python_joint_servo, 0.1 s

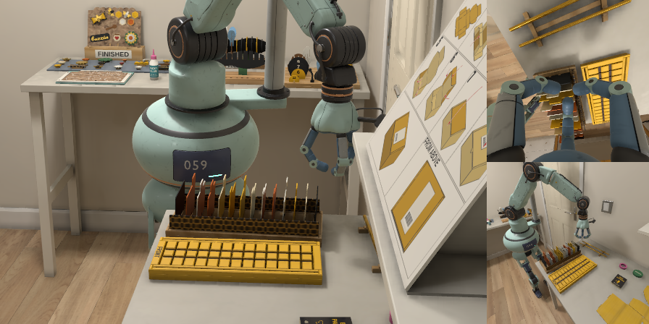R joints -22 35 85 -4 54 82, 511 212 155, 0 0 -100, 54 -84 0, 20, tips 0 -21 132, 15 9 131, -15 9 131. Torso joints 281. Base. Camera 1928 -191 689, -93 15 -33, 15 99 1
arm.servo_j([-0.388, 0.602, 1.487, -0.066, 0.936, 1.430])
arm.gripper.move(0.020)
arm.move_thumb(0.000, -0.021, 0.132)
arm.move_index(0.015, 0.009, 0.131)
arm.move_middle(-0.015, 0.009, 0.131)
torso.move(0.281)
base.move(0.000, 0.000, 0.000)

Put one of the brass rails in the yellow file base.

arm.servo_j([-0.417, 0.697, 1.366, -0.059, 0.960, 1.731])
arm.gripper.move(0.012)
arm.move_thumb(0.000, -0.016, 0.130)
arm.move_index(0.009, 0.006, 0.128)
arm.move_middle(-0.009, 0.006, 0.128)
